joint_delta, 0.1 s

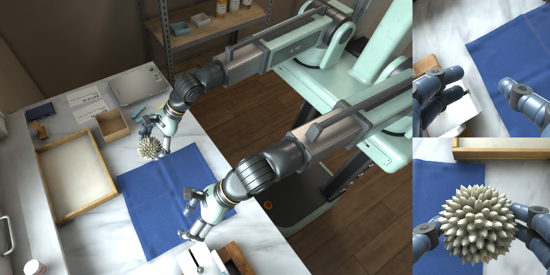R joints -2 89 106 -6 -54 92, 715 -163 111, 57 -6 -82, 1 -100 8, 64, tips 0 -45 145, 12 36 146, -12 37 146. L joints -1 94 134 11 -60 53, 736 119 159, 55 -18 -82, -52 -84 -17, 36, tips 0 27 145, 12 -26 147, -12 -26 146. Torso joints 715. Camera 808 304 810, -31 -48 -82, -85 52 2

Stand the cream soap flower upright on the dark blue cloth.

R448483501505520499485t500514499i500489498m500488498 L524528445511465480501t500501499i500500500m500500500
